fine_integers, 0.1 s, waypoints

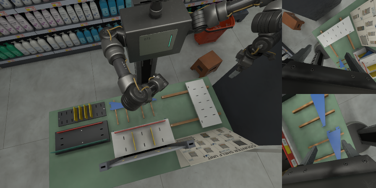R 325 -132 97, -6 -33 -94, -98 18 0, 80. L 381 380 428, 0 0 -100, 71 -70 0, 110. Base. Camera 667 -220 1109, -35 8 -93, 23 97 -1
32517,-13190,9731,18353,-21986,3168,7997,38103,37977,42797,28994,12069,-18,11000,0,0,0

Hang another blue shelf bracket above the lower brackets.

30128,-12002,3731,18302,-21920,3226,7997,38139,38028,42702,29104,11948,-23,11000,3,-5,-6
